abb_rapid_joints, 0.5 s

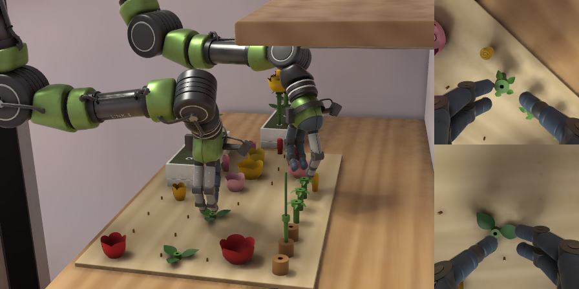R joints -3 3 94 38 -93 97, 485 -136 55, 0 -3 -100, 0 -100 3, 21, tips 0 -20 146, 12 18 146, -12 18 146. L joints -17 28 64 26 -61 136, 650 4 83, 0 0 -100, 58 -81 0, 30, tips 0 23 145, 12 -24 147, -12 -24 146. Torso joints 768. Base. Camera 798 -1203 546, -25 91 -32, 97 25 -4
T_ROB_R: MoveAbsJ [-3.0,3.0,94.1,38.3,-93.3,96.7], vmax, fine, tool0;
T_ROB_R: g_MoveTo 20.6;
T_ROB_R: Set_thumb [0.0,-19.5,145.9];
T_ROB_R: Set_index [11.5,18.0,146.4];
T_ROB_R: Set_middle [-11.5,18.3,146.3];
T_ROB_L: MoveAbsJ [-16.9,27.6,64.3,26.4,-61.0,135.9], vmax, fine, tool0;
T_ROB_L: g_MoveTo 29.7;
T_ROB_L: Set_thumb [0.0,23.0,144.9];
T_ROB_L: Set_index [11.5,-23.8,146.5];
T_ROB_L: Set_middle [-11.5,-23.9,146.5];
Set_torso [767.7];
Set_base [0.0,0.0,0.0];

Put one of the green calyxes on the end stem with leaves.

T_ROB_R: MoveAbsJ [-3.1,3.0,94.0,38.3,-93.2,96.8], vmax, fine, tool0;
T_ROB_R: g_MoveTo 20.8;
T_ROB_R: Set_thumb [0.0,-19.6,145.9];
T_ROB_R: Set_index [11.5,18.1,146.4];
T_ROB_R: Set_middle [-11.5,19.3,146.7];
T_ROB_L: MoveAbsJ [-16.6,27.4,63.8,26.6,-60.6,135.4], vmax, fine, tool0;
T_ROB_L: g_MoveTo 29.6;
T_ROB_L: Set_thumb [0.0,23.2,144.9];
T_ROB_L: Set_index [11.5,-24.1,146.6];
T_ROB_L: Set_middle [-11.5,-24.2,146.5];
Set_base [-0.1,0.1,0.0];
